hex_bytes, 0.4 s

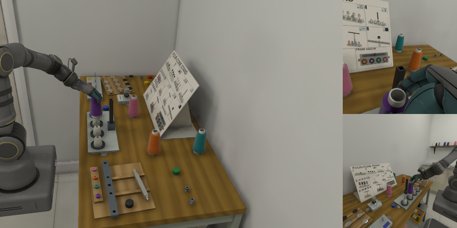R -263 632 1151, 31 83 46, 83 0 -55, 32, tips 13 19 104, 18 62 105, 3 63 105. Base. Camera 780, 5 51 86, 100 -10 0

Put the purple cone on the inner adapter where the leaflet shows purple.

733801933800800800CAE800800800800800800800800800800800800
